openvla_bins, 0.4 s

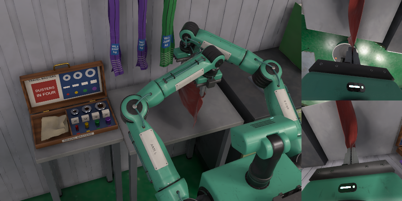R 157 -147 1619, -3 69 72, -93 24 -27, 2. L 225 -34 1485, -6 64 76, 94 -23 27, 2. Base. Camera 1282, 3 -71 -70

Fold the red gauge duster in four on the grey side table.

141 147 135 133 136 121 0 141 149 135 127 136 121 0 128 128 128
